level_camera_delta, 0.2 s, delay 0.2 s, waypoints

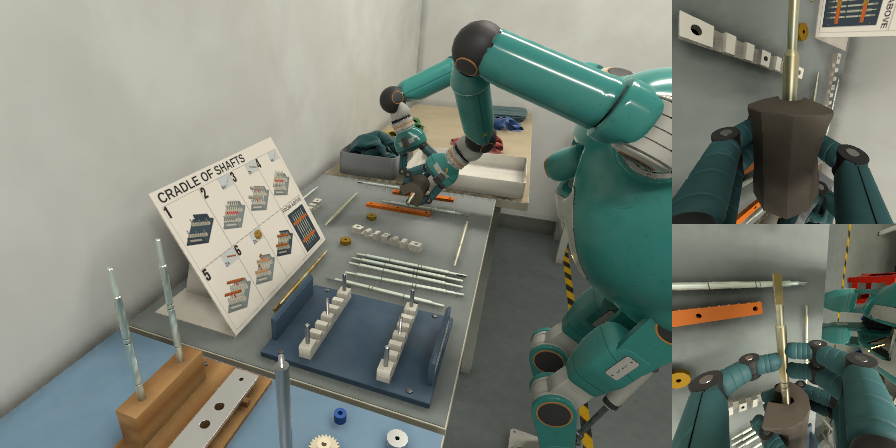R 256 425 1182, 42 88 -21, 81 -47 -34, 2, tips 0 -11 129, 12 9 130, -12 9 130. L 201 445 1100, -63 74 24, -68 -68 27, 12, tips 0 19 146, 12 -10 147, -12 -10 147. Base. Camera 554, 0 43 90, 100 -1 0

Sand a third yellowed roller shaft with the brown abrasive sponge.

R501500499499500499498t500515489i500487493m500484487 L490501476500500501488t500497499i500502500m500503499 B499501500
